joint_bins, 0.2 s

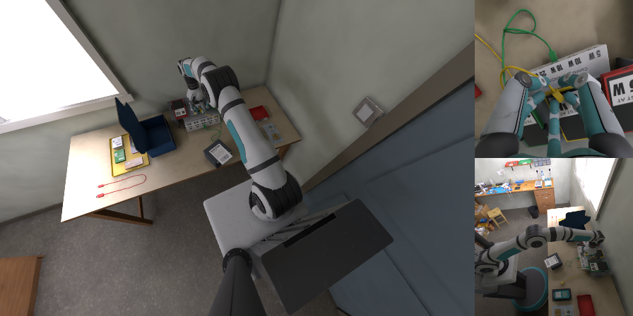R joints -4 61 56 -1 71 -5, 735 42 972, -13 -2 -99, 98 16 -13, 38, tips 0 -25 147, 23 -7 147, 15 24 147, -15 23 147, -24 -8 147. Torso joints 766. Base. Camera 1 159 1692, 41 -21 -89, -44 -90 0

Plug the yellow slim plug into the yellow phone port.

128 128 129 128 127 128 48 128 132 128 125 129 128 126 124 128 130 123 128 131 129 128 128 128 128 128
